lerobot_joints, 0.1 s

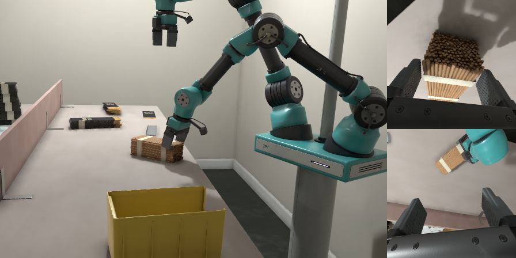R joints -8 17 88 -20 79 12, 572 -341 453, 0 0 -100, 0 100 0, 94. L joints -43 65 92 -21 22 -3, 562 -266 74, 12 -28 -95, 90 44 -1, 94. Camera 1425 1062 472, -57 -79 -21, -82 58 5
{"right_j1.pos": -7.7, "right_j2.pos": 16.7, "right_j3.pos": 88.2, "right_j4.pos": -20.3, "right_j5.pos": 78.6, "right_j6.pos": 12.4, "right_grip.pos": 100, "left_j1.pos": -43.2, "left_j2.pos": 64.7, "left_j3.pos": 91.7, "left_j4.pos": -20.8, "left_j5.pos": 22.4, "left_j6.pos": -2.9, "left_grip.pos": 100}

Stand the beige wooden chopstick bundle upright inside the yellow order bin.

{"right_j1.pos": -7.7, "right_j2.pos": 16.7, "right_j3.pos": 88.2, "right_j4.pos": -20.3, "right_j5.pos": 78.6, "right_j6.pos": 12.3, "right_grip.pos": 100, "left_j1.pos": -42.9, "left_j2.pos": 66.8, "left_j3.pos": 90.8, "left_j4.pos": -21.9, "left_j5.pos": 21.2, "left_j6.pos": -2.0, "left_grip.pos": 100}
